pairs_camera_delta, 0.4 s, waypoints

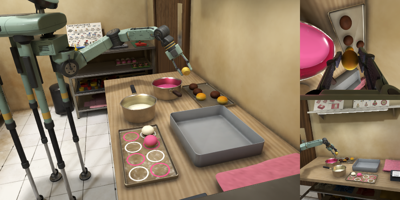R 202 -172 1264, 56 82 16, 82 -51 -25, 47. Base. Camera 556, -5 -90 -43

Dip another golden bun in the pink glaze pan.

position x=-53 y=+4 z=+0 rotation rx=-25.0 ry=-38.1 rz=-12.6 grip=-1 | base forward=+0 left=+0 turn_left=+0.0
